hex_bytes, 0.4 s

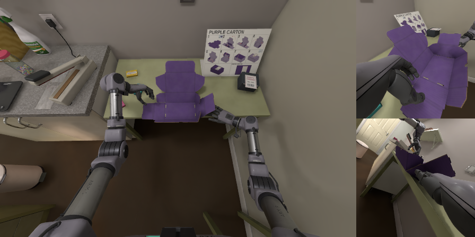R 249 761 333, -40 86 32, -77 -50 40, 29, tips 55 104 74, 30 143 97, 5 153 102, -20 145 98, -44 122 85. L -180 617 398, 34 89 -29, -64 0 -77, 42, tips 15 -18 125, 23 -74 125, 5 -76 125, -13 -76 122, -34 -77 109. Base. Head 0 66. Camera 1511, 0 91 41, 100 0 0

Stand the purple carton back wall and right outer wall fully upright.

800800800800800800B2F80080080080080080080080080080080080080080080075276F7758A69FA53E9E28017E78007FA8027F780080F7F98008008008048197FF800800800800800
